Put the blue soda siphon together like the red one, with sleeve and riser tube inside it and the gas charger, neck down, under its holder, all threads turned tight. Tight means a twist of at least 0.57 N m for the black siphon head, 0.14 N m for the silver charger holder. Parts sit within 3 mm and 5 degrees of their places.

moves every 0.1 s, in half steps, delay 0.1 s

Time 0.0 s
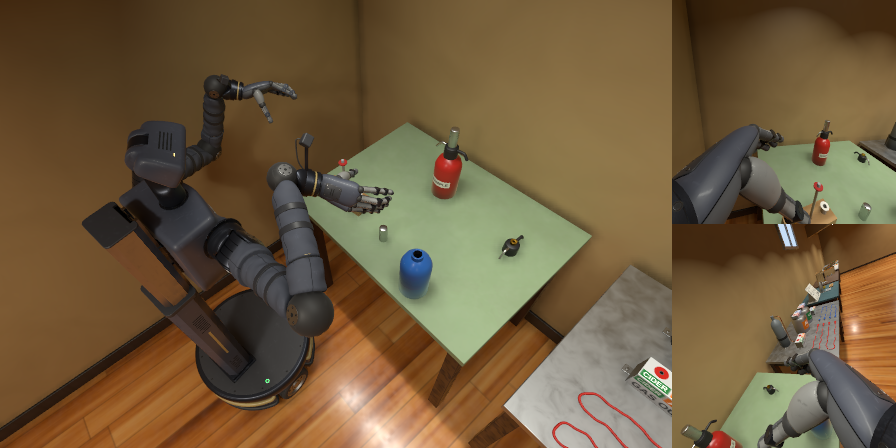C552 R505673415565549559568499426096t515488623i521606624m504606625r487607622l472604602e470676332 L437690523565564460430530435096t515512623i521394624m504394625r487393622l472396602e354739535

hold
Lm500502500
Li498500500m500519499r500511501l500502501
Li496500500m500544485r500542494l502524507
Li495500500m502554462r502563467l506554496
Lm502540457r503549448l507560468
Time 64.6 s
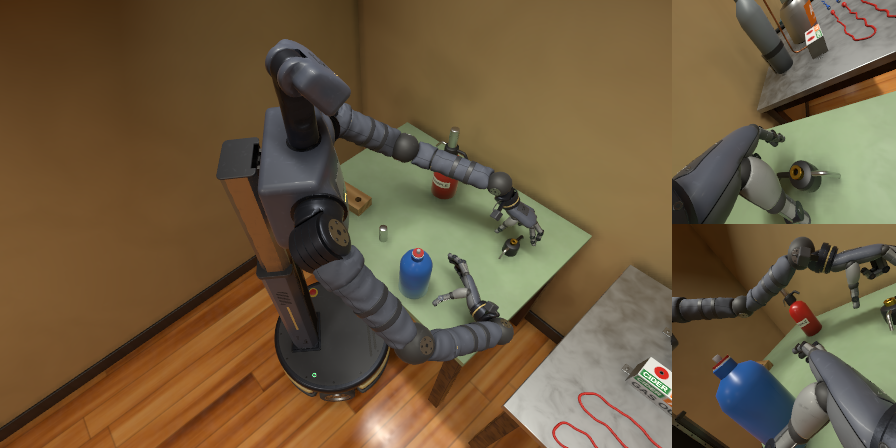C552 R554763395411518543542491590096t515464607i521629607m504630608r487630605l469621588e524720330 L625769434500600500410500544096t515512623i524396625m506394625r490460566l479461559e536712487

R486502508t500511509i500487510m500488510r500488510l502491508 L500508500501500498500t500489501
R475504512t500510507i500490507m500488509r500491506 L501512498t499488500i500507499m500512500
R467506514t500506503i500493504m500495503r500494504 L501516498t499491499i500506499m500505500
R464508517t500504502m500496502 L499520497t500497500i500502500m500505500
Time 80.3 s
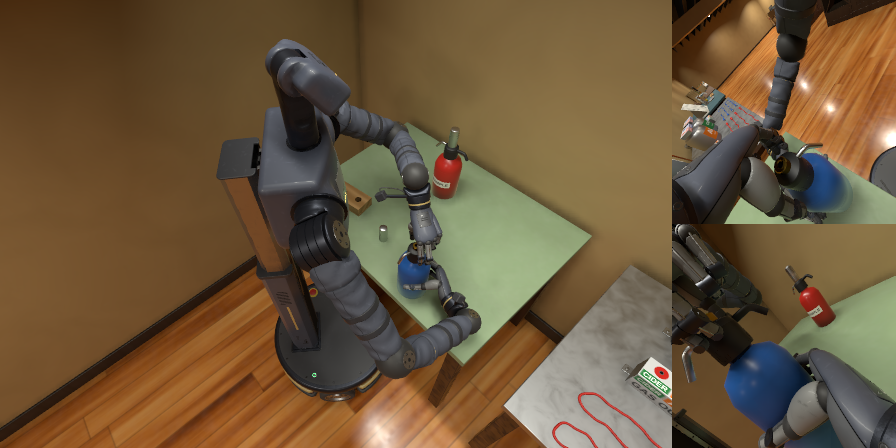C552 R536766404411517543542492590096t515490623i521609623m505597626r487598622l472594607e513724324 L537735403501600499479501598075t515503624i524413625m506413625r490460566l479460559e530713503

Li500505500m500505500
Li500505500m500505500
Li500505500m500505500
R498500499 Li500505500m500505500
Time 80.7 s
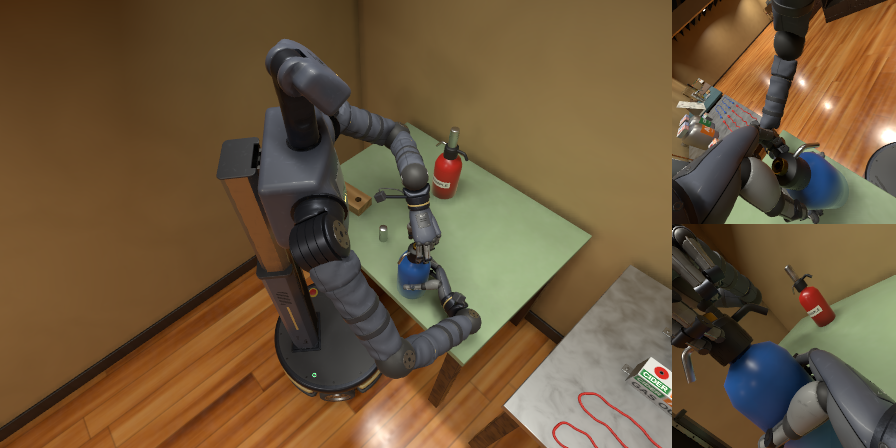C552 R536766404411517543542492590096t515489623i521609623m505596626r487597622l473594607e513724324 L537735404500600501479499598070t515504624i524419625m506419625r490460566l479460559e531712503

Rt499533504i499482505r501498500l499500500 Li500505500m500505500
Li500505500m500505500
Li500499500m501501500
Lt500493501i500503499m500502499
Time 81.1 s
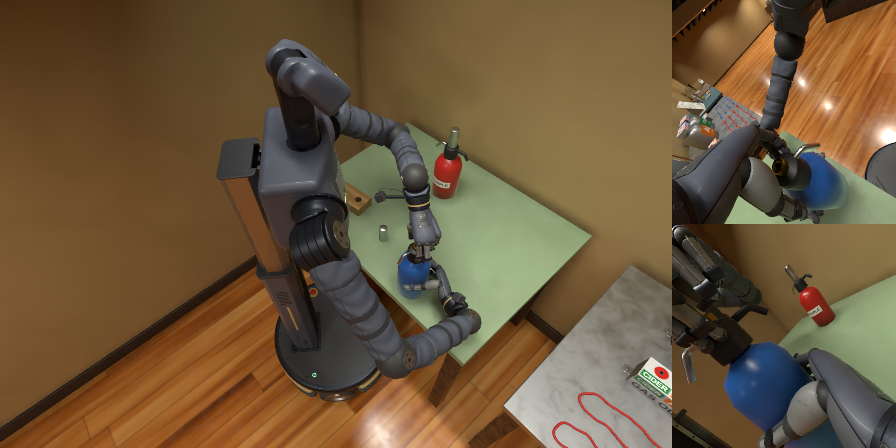C552 R536766404411517543542492590096t515489623i521608623m505596626r487597622l472594608e513724324 L537735403500600500479500598064t515504624i524424626m506425625r490460566l479460559e531712502

Lt501482502i499508499m500507498r500500497l500500498
Lt501471500i499514497m500512496
Lt501472498i498515497m500513496r500500497l501500497
Lt501478496i499515497m500513496r500500497
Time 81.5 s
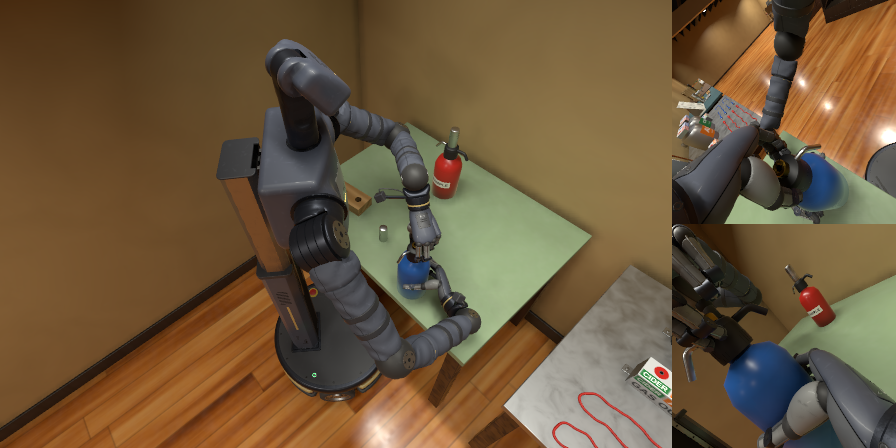C552 R536766404411517543542492590096t516489623i521608623m504596626r488597622l472594608e513724324 L537735403500600500479500598043t515486626i524428625m506429624r490460563l478460558e531712502

Lt501479495i498517496m499514496l501499498
Lt502472493i498524495m499522495r500500497l500500498
L499500502500514500500t501471493l500500498
L498500504503550499500t502470493r499500497l500500498
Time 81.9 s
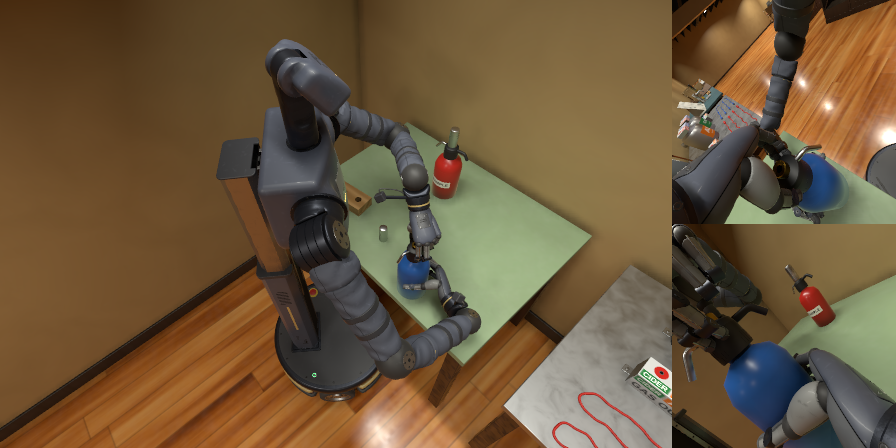C552 R536766404411517543542492590096t516489623i521608623m504596626r488597622l472594608e513724323 L537735403500600500480500598041t516487625i524430626m506432625r491460560l479460555e531713502

L499502506503580499500
L502502505502592501500t500468492i497520494m500517493r500499498l500499498
L502502505504594502500
R499502497 L502502505504596500500
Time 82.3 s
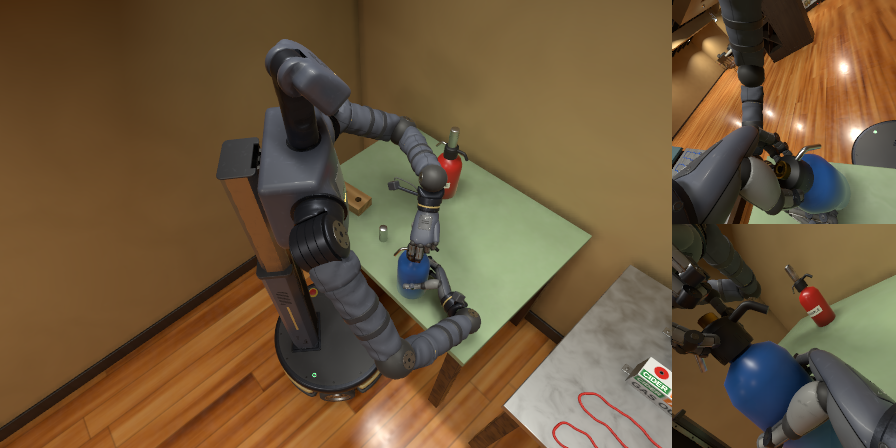C552 R536766404411517543542492590096t516489623i520608623m504596626r488597622l472594608e513724323 L536735403500600499535501594041t518488625i525431626m506433625r490459557l478459552e536707502

L502500505503596499500t498469493r499499499l500499499
L502500505503596499500
Rt497531503i500482504m500486499r500497501l500502499 L504500505503586499500
L504500505503564499500t493468493i497521494m500516494r500498499
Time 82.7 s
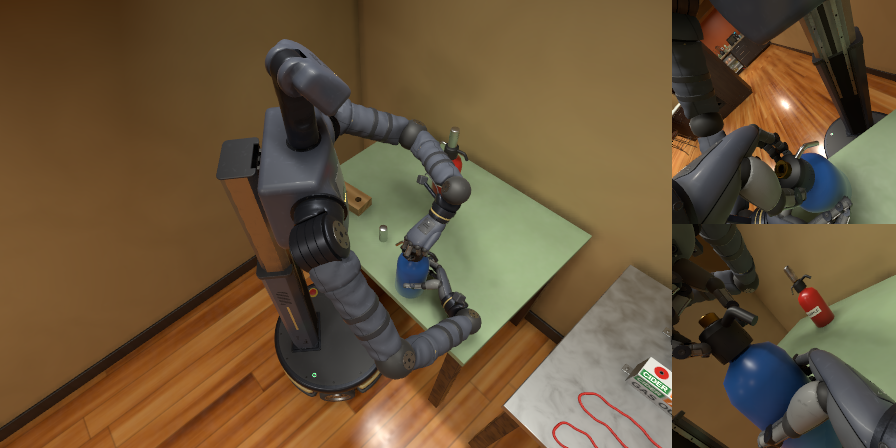C552 R536766404412517544543492590095t517492624i520606624m504597626r488597622l472593608e513724323 L536735403499600499586501551041t523488625i524431626m505435625r490458556l478458551e542701490

Rt496531503i501484504m501485499 L504500505504542497500t489468493
Lt486469493
L507502504502510496500
Lt484469493
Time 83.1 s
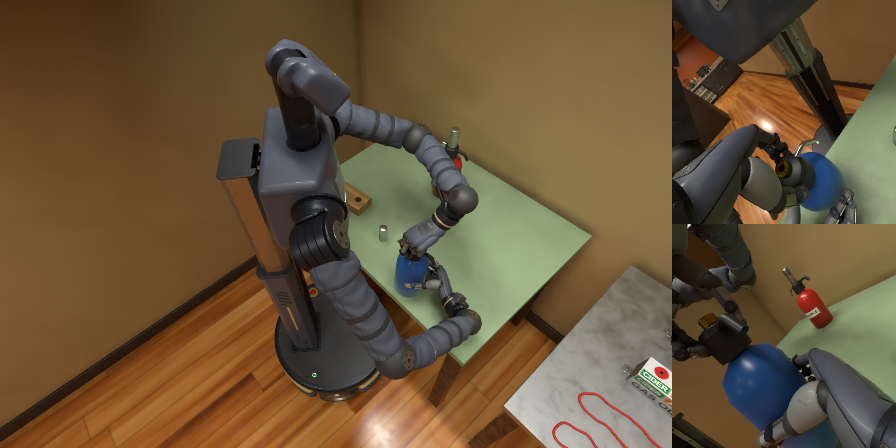C552 R537766404412517545544492589094t516492624i520605624m504598625r487596622l473593608e512724323 L535735403498600500595502530040t525488625i524430626m505435625r490457556l478458551e544699482

Rt495530503i501485504r500499500
Lt483469493
hold
L508504502503502495500t495482497i499513497m501510496
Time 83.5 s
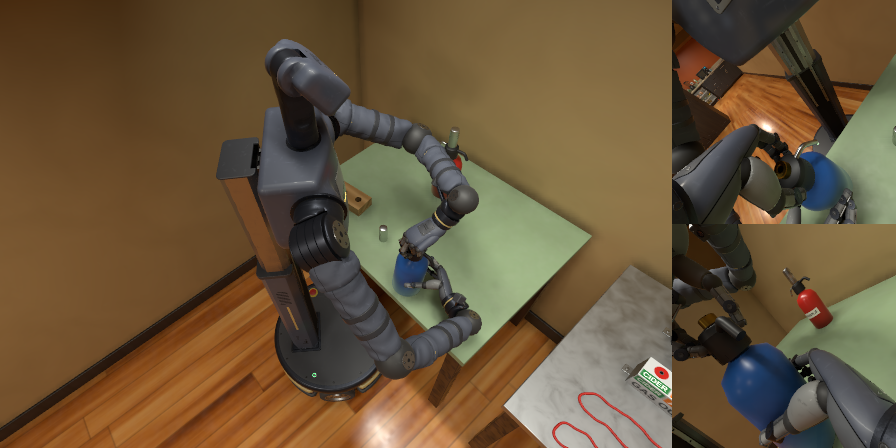C552 R537766404412517545544492589091t515494625i520603625m505598625r487597622l473593608e512724323 L535734403498600499596503529041t521488625i524431626m505434625r490457556l478458551e544699482

Rm500483499r500497500 L508504502503500495500t499497500i500502500m500502500
L508504502503500495500t501501500i500499500m500499500
Lt499502500i499498500m500498500
Lt500504500i499498500m500497500
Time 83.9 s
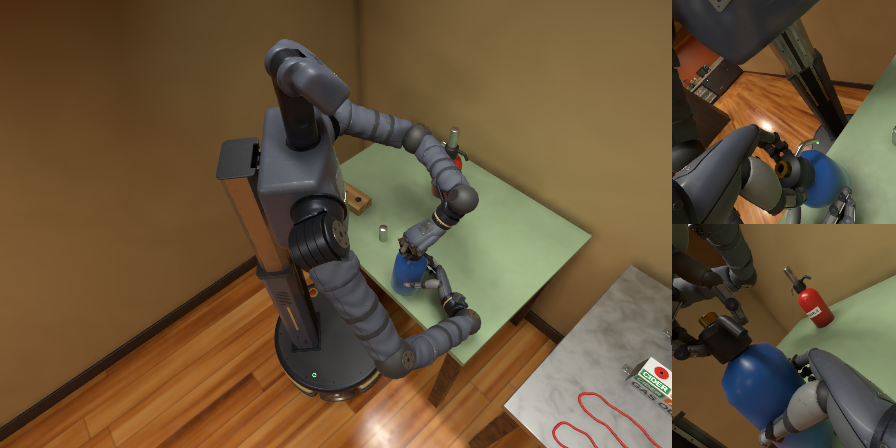C552 R536766404412517544543492590091t516494625i520603625m505598625r487596622l473593608e512724323 L535734403498600500595502530045t522489625i525427627m505432626r490457556l478458551e544699482

Lt499505500i499494499m500493500r500501501l500501501
Lt496506499i499488498m500484499r500501502l500500503
Lt495501499m501484498r500502506l501502505
Lt495497500i498494499m501489499r500501504l500501503
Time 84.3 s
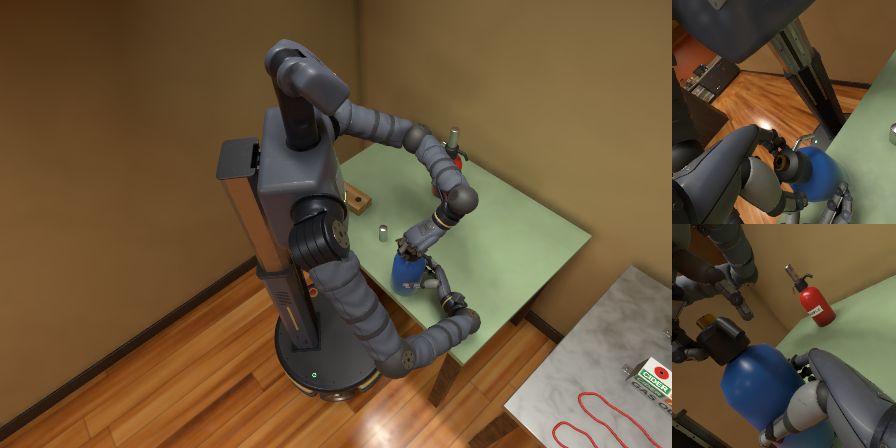C552 R535766404411517543542492590091t515493625i521601626m505597625r487596622l473594608e512724324 L536735404500600501596500529063t519495624i524415625m505419625r490458557l478459553e545699482

Ri500490502r500497501 Lt497501500i498492499m501493500r500503504l501502504
L500500500500498500500m500498501r500502504
L500496500t499503500i500496500l501501503
Rt498529503i500491502r500499500 L500486500i501502501
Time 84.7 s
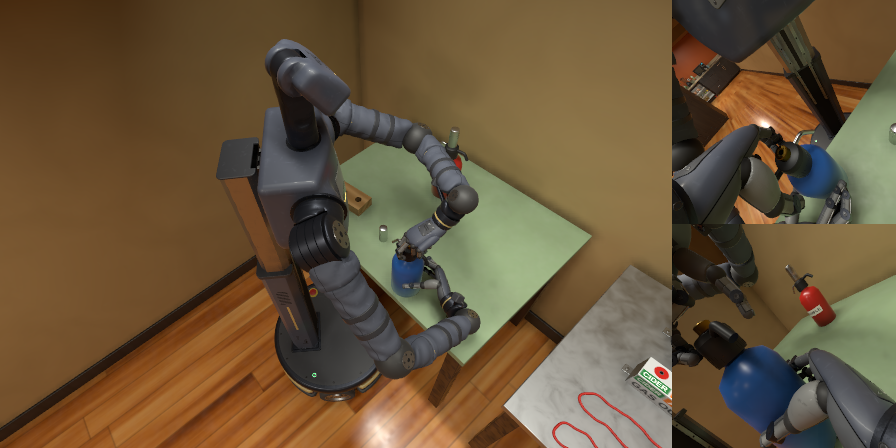C552 R535767404411517543542492590090t514493624i521601626m505596626r487595623l473594608e512724323 L536735404500600501595500530072t516495624i522406624m506410625r490461564l479461558e545699482

Rt499516503i500495501m500492500l500501500 L500472500i501504501r500499501
Rt500502500i500499500m500499500r500499500l500501500 L498462499500496500500i501504501r500499501
Rt500499500i500502500m500502500r500501500 L498462499500488500500t500498500m500501500r500499501
Rt500499500i500503499m500503500r500503500l500502499 L500468500498478499500t500492500i500504500m500504500r500499500
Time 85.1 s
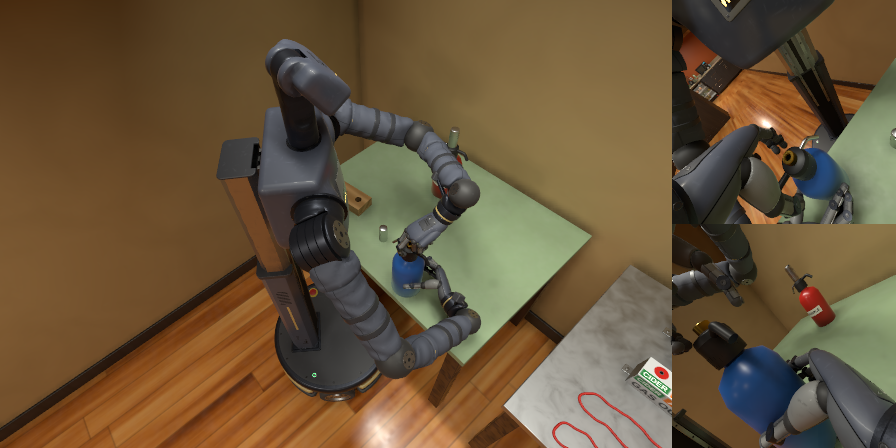C552 R536767404411517543542492590092t514491624i521600626m505596626r487595622l473595607e512724324 L536729404500600501595500532071t515496624i524410625m506411625r490460565l479461559e545697482

Rt500498499i500505498m500504500r500505500l500504498 L500476500498470499500t500498500i500501500m500501500r500500501
Rt500494497i500508496m500510499r500511499l500508496 L500480500501466498500t500491500i500505500m500505500r500500499l500499499
Rt501489494i500512494m500515495r500514496l500515492 L500482500500468500500t500502500i500501500m500499500r500500501l500500501
Ri500509496m500513495r500512495 L500486500500474500500m500499500l500500501
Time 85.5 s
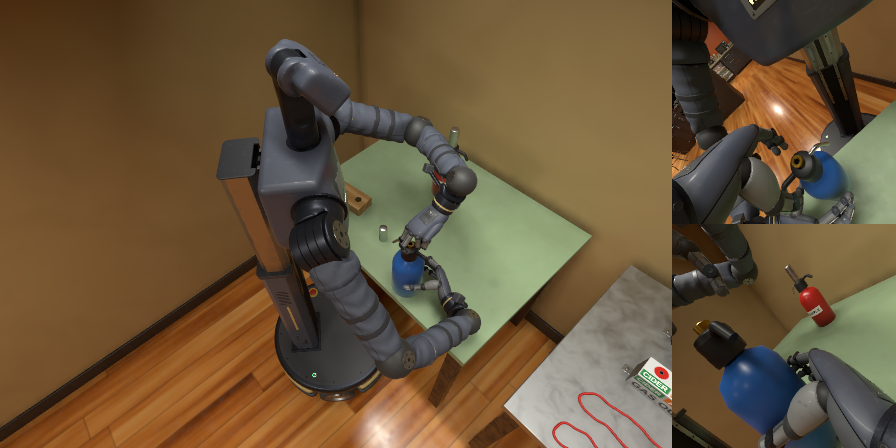C552 R536767404411517543542492590096t514487622i521607623m504605625r487604622l473598606e512724324 L536723403501600500585499552060t515489625i524414625m506415625r490460565l479461559e546696486

R500500500497500501500i500505497r500509495 L500492500500484500500
Li500499500
Rl499504497 Lt500501500
Rt500499500
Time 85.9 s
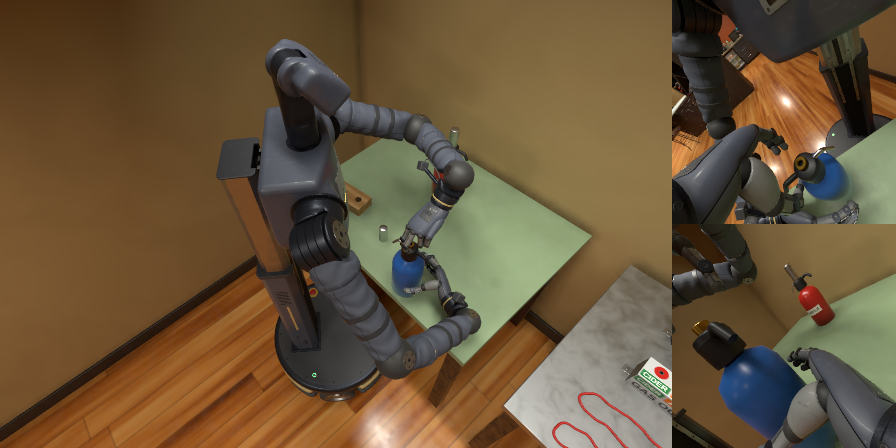C552 R536767404411517543542493590096t515479618i521614619m504615621r487616616l473609599e512724323 L536722403501600500580499560065t515493625i524413625m506413625r490460566l479461560e545696489

hold
Rl499503497
hold
R497500501t500501500m500499500r500498501l499502499
R492500502t500506502i500498501m500498501
R485500506503500499500t500501500i500501500m500499500
R479500509t500506502i500498501m500498500
R478500511t500503503i500495504m500494504r500495503l500490506
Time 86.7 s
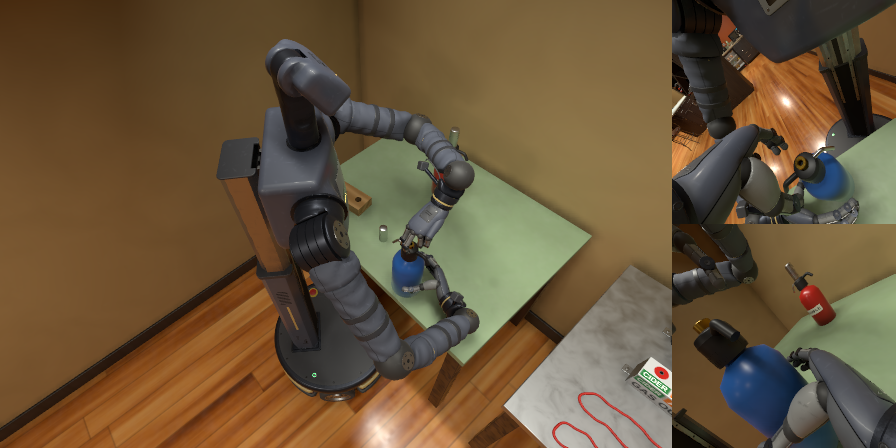C552 R534767405411517543542492590096t515482619i521614619m504614621r487614617l472611598e511724323 L536722403501600500580499560066t515493625i524413625m506413625r490460566l479461560e545696489

R482500508t500508505i500488506m500489505r500490504l500491506
R487500507t500508504i500486505m500489504r500489504l500490506
Rt500499499i500494502m500489501r500491502l500494503
Ri500499500m500488500r500488501l500495503
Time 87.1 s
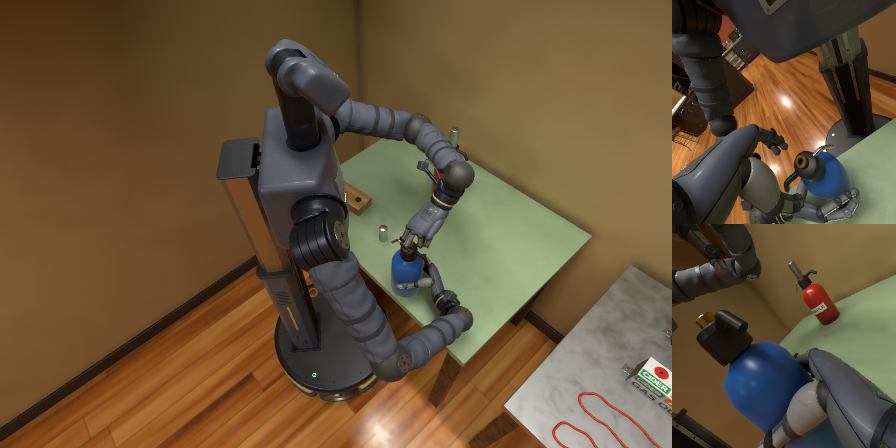C552 R531767407412517543542492590096t515483621i521607624m504604625r487605621l472602604e509725322 L536722403501600500580499560066t515493625i524413625m506413625r490460566l479461560e545696489

Rm500489500r500488500
Rm500488500r500489500
Rt500509503i500496501m500499500r500501500l500498501
Rt500522505i500490503m500498500
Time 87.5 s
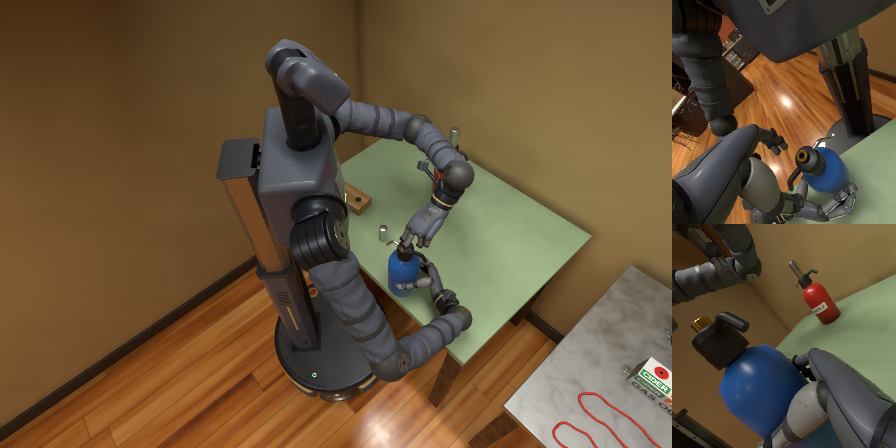C552 R530767407411517543542492590096t515484621i521602625m504592626r487591622l472597606e509725322 L536722403501600500580499560066t515493625i524413625m506413625r490460566l479461560e545696489

Rt501535505i500486503m500495500
Rm500492499r500497500
Rt500535505i500480501m500483498l500496501
Ri500479501l500495502
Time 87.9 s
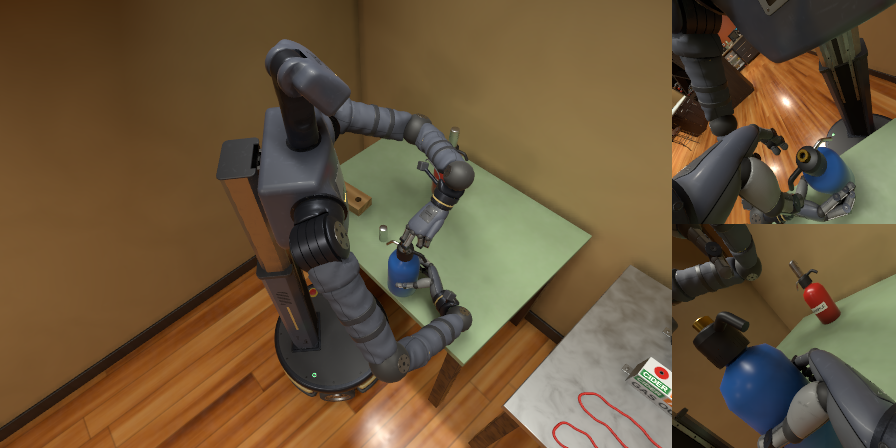C552 R530767406411517543542492590093t516489623i521600626m504594626r487594622l472595607e509725322 L536722403501600500580499560066t515493625i524413625m506413625r490460566l479461560e545696489

Rr500496500
Rt500537505i500486501
R503498499
R507496499
